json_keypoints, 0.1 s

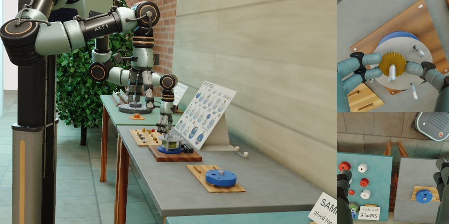R 384 -371 349, 3 0 -100, -50 87 -1, 126, tips 0 -75 146, 12 74 147, -12 74 147. L 358 304 106, 0 -1 -100, 20 98 -1, 31, tips 0 25 129, 12 -23 131, -12 -22 131. Base. Camera 617 -1448 519, -14 97 -18, 99 15 7
{"right": {"points": [381.3, -371.0, 468.6, 420.9, -433.9, 349.4, 347.8, -307.5, 347.9], "thumb": [0.0, -74.9, 145.6], "index": [11.5, 73.7, 146.7], "middle": [-11.5, 73.7, 146.7]}, "left": {"points": [358.0, 305.0, 226.5, 362.8, 328.4, 106.2, 352.5, 278.7, 106.8], "thumb": [0.0, 25.1, 129.1], "index": [11.5, -23.1, 130.8], "middle": [-11.5, -22.4, 130.6]}, "base": [0.0, 0.0, 0.000]}

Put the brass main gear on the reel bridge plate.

{"right": {"points": [380.5, -370.7, 468.9, 420.2, -433.7, 349.7, 347.0, -307.3, 348.1], "index": [11.5, 73.6, 146.8], "middle": [-11.5, 73.6, 146.8]}, "left": {"points": [356.9, 304.9, 207.1, 360.5, 321.2, 86.9, 353.1, 285.9, 87.3], "thumb": [0.0, 21.4, 127.8], "index": [11.5, -19.4, 129.8], "middle": [-11.5, -19.8, 129.9]}, "base": [0.0, 0.0, 0.001]}
